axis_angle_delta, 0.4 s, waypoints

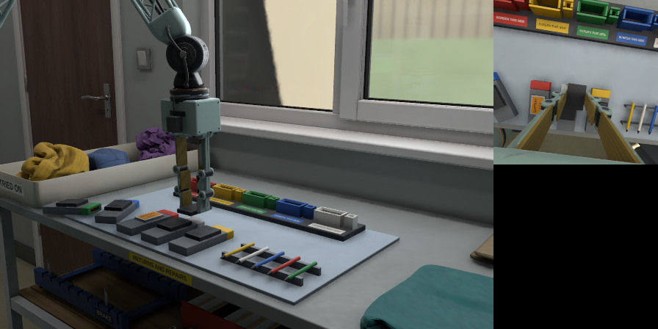R 414 -532 84, 1 -2 -100, 0 -100 2, 46. Base. Camera -414 -1410 439, 74 64 -22, 65 -76 0

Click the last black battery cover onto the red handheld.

position: -4.1 8.9 -0.3; rotation: 0.87 0.49 0.05 1.4; gripper: 3.4
base: 0.0 0.0 0.0
